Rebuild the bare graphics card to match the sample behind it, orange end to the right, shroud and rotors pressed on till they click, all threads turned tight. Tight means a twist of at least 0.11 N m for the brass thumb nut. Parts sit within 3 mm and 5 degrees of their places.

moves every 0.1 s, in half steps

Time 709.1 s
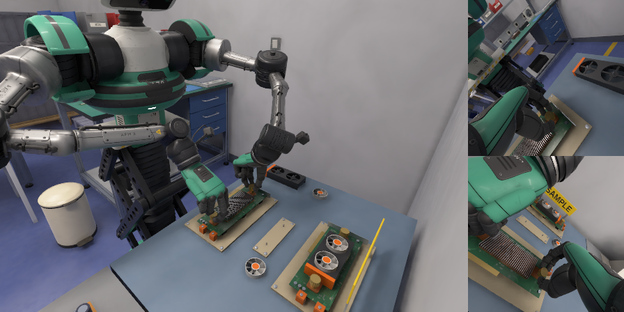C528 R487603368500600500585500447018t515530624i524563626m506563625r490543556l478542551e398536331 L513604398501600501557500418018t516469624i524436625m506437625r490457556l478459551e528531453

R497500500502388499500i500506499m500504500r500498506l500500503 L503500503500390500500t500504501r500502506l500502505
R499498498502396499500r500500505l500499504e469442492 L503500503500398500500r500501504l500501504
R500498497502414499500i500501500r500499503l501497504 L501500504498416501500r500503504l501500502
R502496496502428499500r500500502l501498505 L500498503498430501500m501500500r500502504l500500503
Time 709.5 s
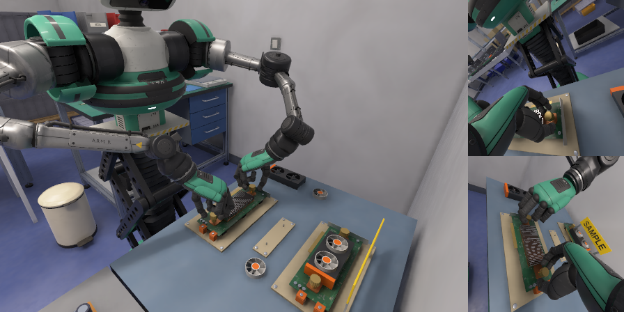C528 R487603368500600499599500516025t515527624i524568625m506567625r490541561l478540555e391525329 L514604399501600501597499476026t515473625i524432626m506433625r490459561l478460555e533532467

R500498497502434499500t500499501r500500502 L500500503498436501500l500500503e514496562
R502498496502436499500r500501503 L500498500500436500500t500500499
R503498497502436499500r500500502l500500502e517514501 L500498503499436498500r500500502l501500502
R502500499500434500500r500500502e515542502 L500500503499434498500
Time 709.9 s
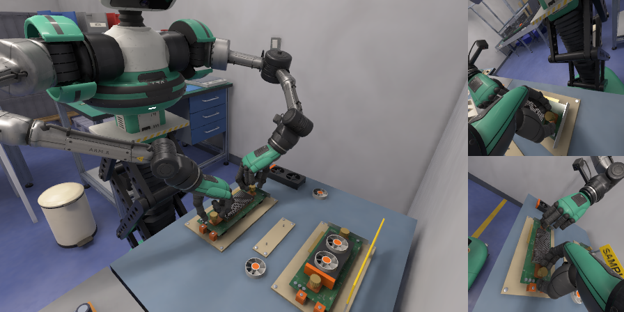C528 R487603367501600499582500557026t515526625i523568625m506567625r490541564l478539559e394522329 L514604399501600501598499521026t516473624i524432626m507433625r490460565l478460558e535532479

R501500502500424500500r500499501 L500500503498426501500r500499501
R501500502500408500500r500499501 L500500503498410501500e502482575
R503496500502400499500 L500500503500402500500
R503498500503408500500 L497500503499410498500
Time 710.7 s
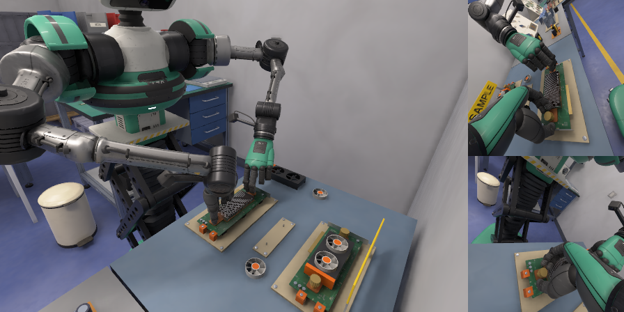C528 R487603367501600500481500598026t515526625i523568625m506567625r490540566l478539560e416532334 L513604400500600501522499598026t516473624i524432626m507433625r490460566l479461559e535526499

R501502502498424501500e568496528 L498500501500424500500
R501500502498414501500 L500500500499412498500
R500500500498404501500e573482537 L500498497499402498500
R502500499497396500500 L499498496499394498500
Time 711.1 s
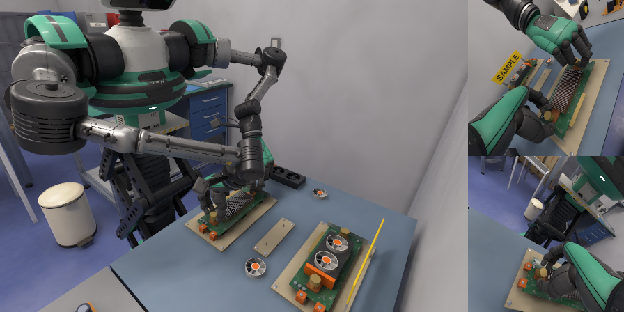C528 R488603367501600501429500570026t515526625i523568625m506567625r490540566l478539560e430531341 L513604400500600501463499593026t516473624i524432626m507433625r490460566l479461559e534533499

R503500500497390500500e557480538 L499498498500388497500e498544419
R501500502497388500500 L499500498502386499500
R498498501498394501500e532476525 L499500498503394497500
R500500500498430501500 L497502500503430497500
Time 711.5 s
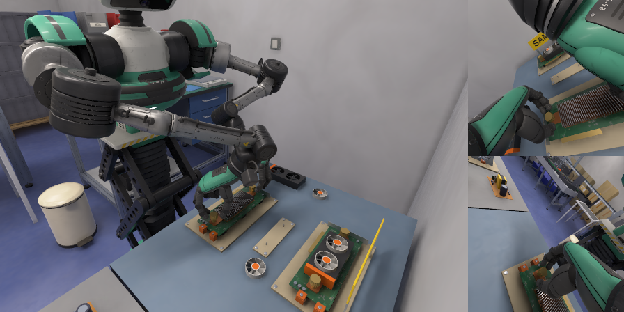C528 R488603368501600501400501501026t515526625i523568625m506567625r490540566l478539560e439527347 L513604399500600499409500541026t516473624i524432626m507433625r490460566l479461559e533542482

hold
R500500500
hold
Rt500504500i500499501m500497500 Lt499499500i500504499m500503500
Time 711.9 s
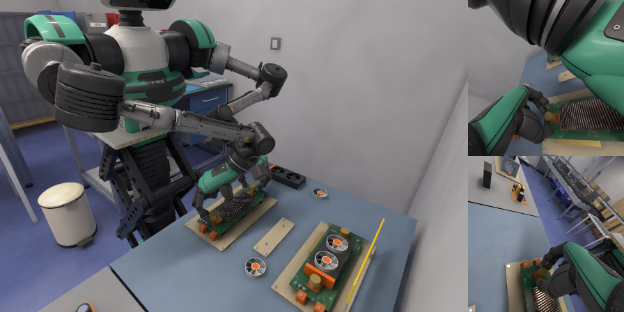C528 R488603368501600500401501488026t515526625i523568625m506567625r490540566l478539560e440526348 L512604399501600500404501529026t516473624i524432626m507433625r490460566l479461559e532544479

R500500500500504500500t500506500i500497501m500495500 L500500500500502500500t499496500i500506499m500505500
R500500500500508500500i500495500m500495500 L500500500500506500500i500505500
R500500500500510500500t500504500i500493500m500495500 L498500501500510500500i500504500m500505500
R500500500499510498500t500505499i500496499m500498499l501500499 L498500501500510500500t500497500i500503500
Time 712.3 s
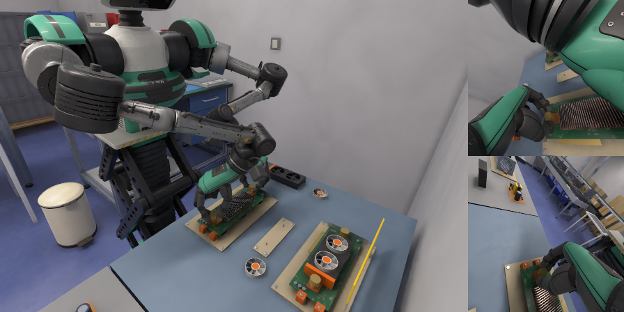C528 R488603367500600500400500493016t515532625i523563626m506562626r490540566l478539560e440527348 L512604399501600500406501533017t515470624i524438625m507437625r490460566l479461559e532543479

R500500500499510498500t501514495i499494498m500494497r500500498l501500498 L500500500501510502500t500497500i500501500m499500500
R500500500502516499500t502520492i499491496m500491495r500500497l501500497 L500500500501516502500t500501500m500501499
R499500498502550499500t502517494i499492497m500492496r500500497 L498500501500550500500t501493498i499505499m500505498r500500499
R499498498500586500500t502518494i498490497m499490497r500500497l501500497e474514480 L500500503500586500500t502482494i498510497m500511496r500500497l500500498e514458576
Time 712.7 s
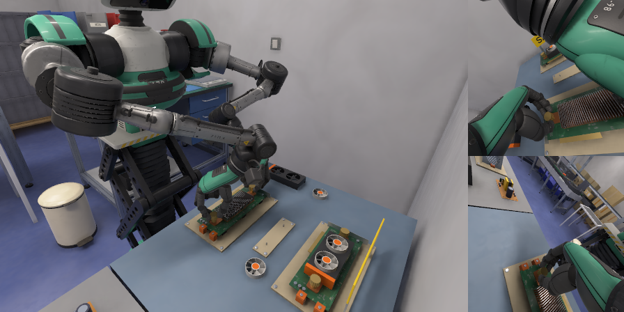C528 R488603367501600500401501510012t515535624i524561625m506561624r490540563l479539557e439528347 L513604399501600501413500549014t515468624i524439625m506439625r490460566l479461559e533542484

R499498498500606500500t503522491i498489496m499488495r500500497 L500498503500606500500t503472488i497515494m499515493
R499498498500608500500t503524490i498488496r500500497l500500498e447510464 L500498503498610501500r500500497l501500497
R496498498500604500500t503522491m500490495r500500497l500500498 L500498503498604501500t502475489r500500497
R496498498500596500500t502520493i498489497m500491496l500500498e433504463 L500498503498598501500t502477491i498514495m499514494l501499498e504450531
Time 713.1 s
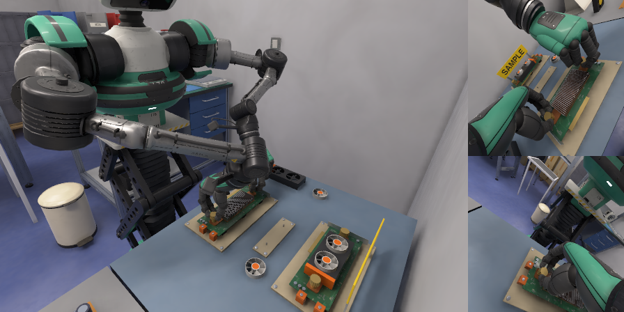C528 R488603367501600499434501575011t515535624i524561625m506560625r491540560l479539554e429531340 L513605399501600501469499595011t516465623i523440625m506440625r490460562l479460556e535533499

R496498498502588499500t502518493i498490497r500501498l500501498 L500498503498588501500t501479491i498513495m499513494r500500497l500500498
R497498500502578499500t502517494i498491497m500492497 L501498504498578501500t501481493i498511496m500512495l500500498
R497498500502572499500t502514495i498493497m500494497r499501498l500501499e438496475 L503498503500572500500t501484494i498509497m500510496r500499497l500500498
R497498500500570500500t502511497i498494498m500495498r499501499l500501499 L503498500501570502500t500488496i498507498m500509497l500499498
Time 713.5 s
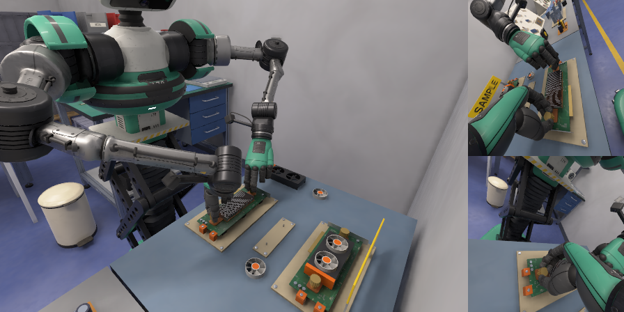C528 R488603367501600500485500599011t515535624i524561625m506560625r490541557l479540552e416531334 L513605399501600501525499597011t515465623i524440625m506440625r490460559l479460553e535524499

R496498501500570500500 L503498500501572502500t500489497m500508497r500499498l500499498e505496469
R497498503500572500500t502512496i499492497m500494497r500502499l500501499 L503498500498572501500t499490497i499507498
R498500501499578498500i499493498e433484484 L503498500498580501500t499491497m500507497r499499499l500499499e503518458
R497500503499590498500t502512496m500494498 L503498500501592502500t499492497i499506498
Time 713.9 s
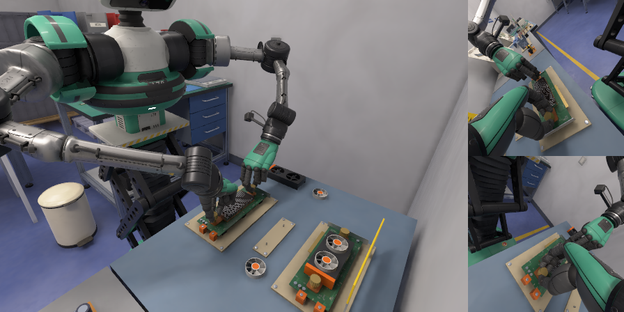C528 R487603367500600499537500593011t515535624i524561625m506560625r490543556l478541551e404529330 L513605399501600500570499572011t516466624i524440625m506440625r490459557l478459551e536526492

R496498501499596498500t502514495i498493498m500494498e438462490 L502498499501596502500t499493498r500499499
R497498503502584499500i498492497e461456495 L502498499501586502500t499492498r500499499
R497500503502572499500m500493497 L502498499500574500500t499489497i498507498m500508497
R498500504500566500500e477488499 L502498499500566500500t499488496
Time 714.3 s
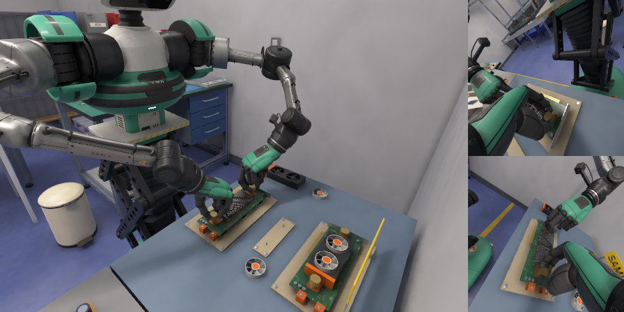C528 R487603367501600500583499556011t515535624i524562625m506560625r490543556l478541551e395521329 L513605399501600500598499519011t515466624i524440625m506440625r490458556l478458551e536529478

R498500504500566500500e472526501 L502498499500566500500r500499500
R498500504500568500500t502516494i498491497m500493497 L500498497500570500500t499490497i499506498m500507497
R498500504500572500500t503518493i498490497m500492496 L500498497502574499500t499492497e483496432
R498500504498582501500t503518493m500491496 L499498498502584499500t498493498
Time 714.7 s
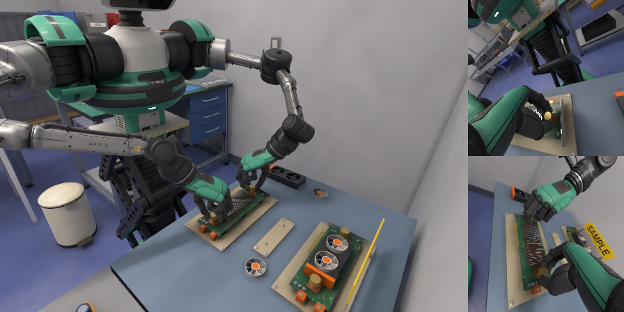C528 R487603367501600501599499511011t515535624i523561625m506561625r490543556l478541551e390527329 L514605399500600500596500471011t515466624i524440625m506440625r490457556l478458551e533530466

R500498503498596501500t503518493 L499498498502596499500i499505498m500506497e472492423
R500498503499606498500 L500498497500604500500t499491497
R503498503499610498500 L499498498502608499500t499490497i499505498m500507497e470484436
R503498503498612501500 L497498497502610499500t499489497i498506498
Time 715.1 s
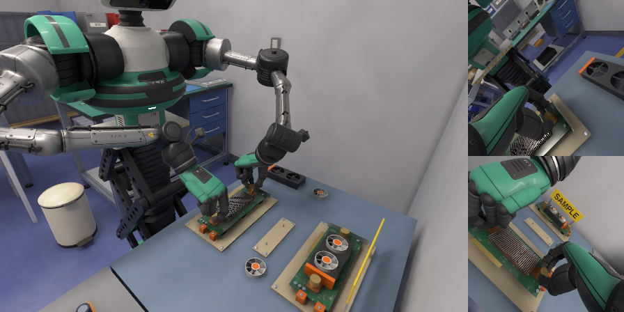C528 R487603368502600501583499444011t515535624i523562625m506560625r490543556l478541551e398536331 L514605399500600500554500416011t515467624i524440625m506440625r490457556l478458551e528529452

R503498503498610501500e599546530 L497498497502610499500t499487496i498507498m500508497e479476458
R503496503498580501500 L499498498502582499500
R501496502498538501500t502518494m500493497 L497496500502540499500t499488496
Lt499489497i499507498
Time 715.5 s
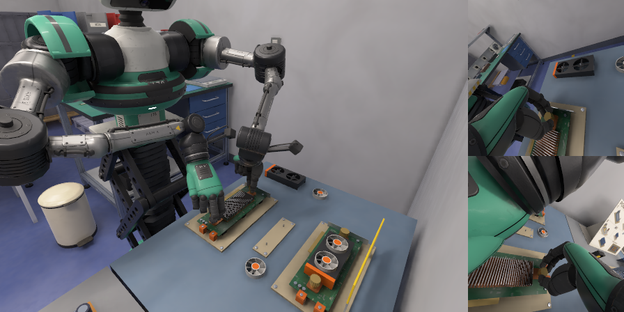C528 R487603368502600500541500409011t515535624i523561625m506560625r490543556l478541551e411543336 L513604399501600501501501400011t515466624i524440625m506440625r490457556l478458551e525525447

Lt499490497i499506498m500507497
Rt502515495i499492497m500494497 L499498498t499492497i499505498
R500498500500498500500t501507498i499496499m500497499 L499498498500496500500t499496499i499502499m500503499
R500496500500492500500t500499500i500501500m500501500 L499498498500492500500t500501500i499500500m499500500
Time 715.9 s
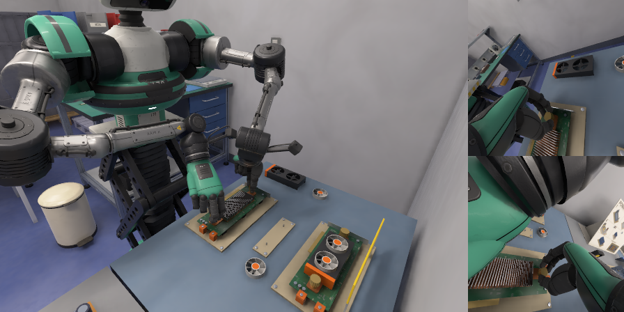C528 R487603368501600500541500409012t515534624i524561625m506560625r490543556l478541551e412543336 L513604398501600501501501400012t515467624i524440625m506440626r490457556l478458551e525525447

R500498500500462500500t500499500 L500498500500462500500i500499500m500499500
R499498498500422500500t500499500i500502500m500502500e436464476 L500498500500422500500t500502500i500499500m500499500
R497500500500396500500t500498500i500502500m500502500 L501498502500396500500t500502500i500498500m500498500
R496500498500388500500t500497500i500504500m500504500 L501498502500390500500t500504500i500496500m500496500e525512550
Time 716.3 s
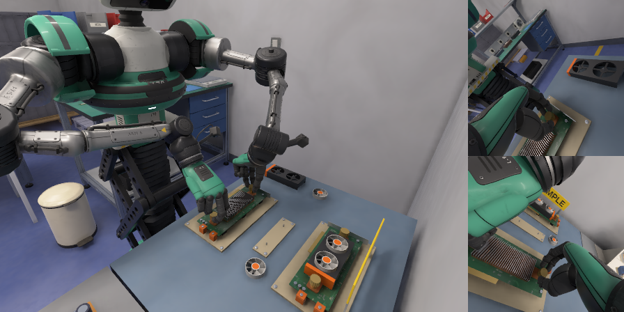C528 R487603368501600500577499436017t515532624i524564625m505563625r490543556l478541551e401537332 L513604398501600501546501411017t515469624i524437626m506437626r490457556l478458551e527528451

R496500498500388500500t500494500m500504500r500499502l500500503 L501500502500390500500t500504500i499494499m500495499r500502503l501502502
R497500500503390500500t500496500r500498506l500499503e448446490 L503500503500392500500i500496499r500501503l501503503
R499500498503402500500i500501500m501502500r500499504l501498506e476440491 L503500503498402501500t500502500i500498500r500502506l500502505
R500498497503418497500 L503498503497418500500
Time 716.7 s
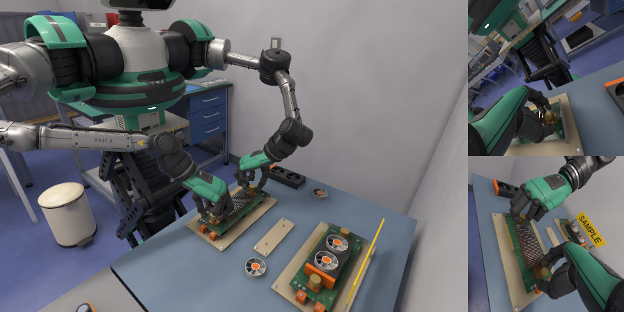C528 R487603368500600499600500506025t515527624i524567625m506567625r490541561l478540555e391527329 L514604399501600502594500466025t515473624i524432625m506432625r490459560l479461554e533530464

R500498497502430499500r500500502l500500503 L500498503497430500500l500500503e518494566
R500500497502434499500l500500502 L500500503498434501500r500500502
R500498497502434499500r500500502 L500500503500436500500r500500502l501500502
R502498499502434499500r500500502e515528502 L500500503500436500500r500500502
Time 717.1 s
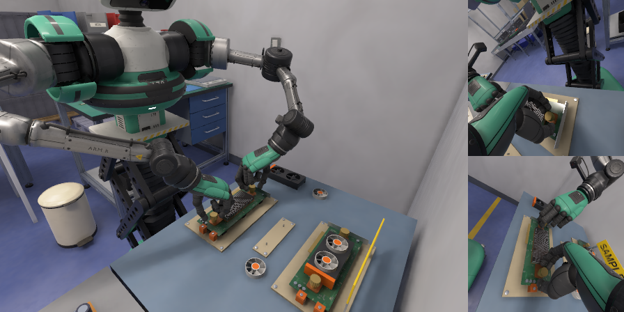C528 R487603367501600499585499552026t515527624i524567625m506567625r490541563l478540558e393522329 L514604399501600501599499515026t514473624i524432625m506432625r490459564l479461558e536530477

R502500499500432500500r500500502l500500501 L498500501500434500500r500500502l500500502
R500502500501418502500r500500502 L500500503499420498500l500500501e504484568
R503500500500402500500 L500500503499404498500
R503498503502406499500r500499501 L500498503497406500500e501462558
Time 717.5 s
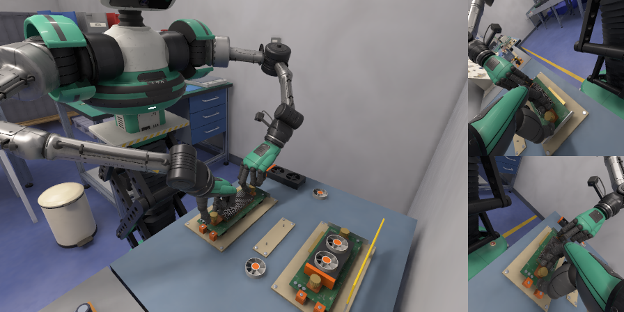C528 R487603366501600499544500590026t515527624i524567625m506567625r490541565l478540559e401529330 L514605399501600501576498565026t514473624i524432625m506432625r490459566l479461559e536527490

R501498502500420500500r500499501 L497498503498420501500
R500500500500432500500 L498498501500432500500
R502500499500436500500 L496500501500436500500e497486518
R500500500498436501500 L496500501500436500500e496518525
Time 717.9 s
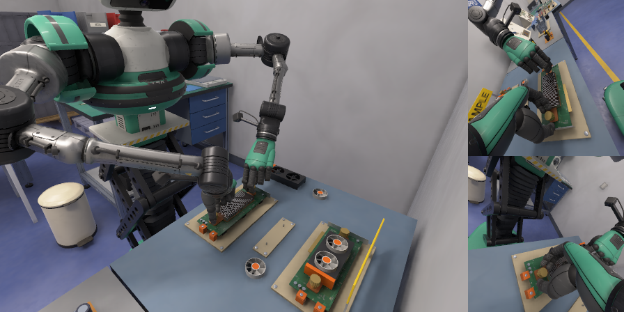C528 R487603367502600500493500600026t515527624i524567625m506567625r490540566l478540559e413532333 L513604400501600501533499594026t514473624i524432625m506432625r490459566l479461559e536520496

R500500500498434501500 L496500501500434500500e494546532
R501500502498432501500 L501500502499432498500
R503500500498422501500e567494531 L503500500499420498500
R501500502497408500500e571484536 L500498497499406498500
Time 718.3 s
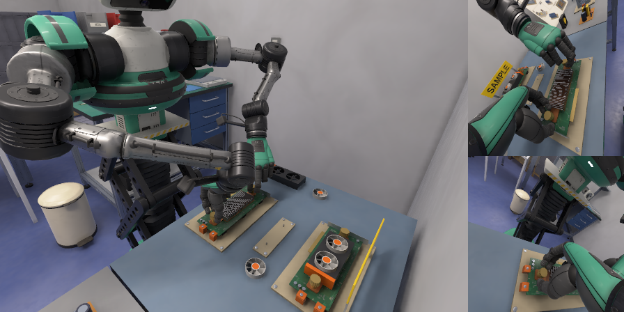C528 R488603367501600500446500584026t515527624i524567625m506567625r490540566l478540559e425532338 L513604400500600501485499599026t514473624i524432625m506432625r490459566l479461559e535529500

R501500502497396500500 L499498496499396498500
R501500502498392501500e561482539 L499498496500390497500
R500498500498390501500 L499500498502388499500
R500498500499388498500 L499500498502388499500
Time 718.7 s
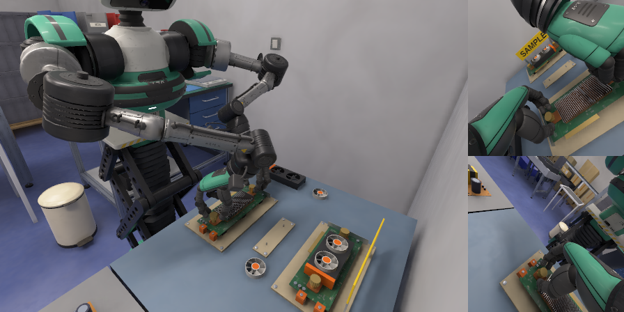C528 R488603367501600500403501525026t515527624i524567625m506567625r490540566l478540559e437529346 L513604399500600499421500561026t514473624i524432625m506432625r490459566l479461559e534538488

R500500500499418498500e522482516 L497500500503418497500
R500500500498462501500 L497500500503460497500
hold
R500500503
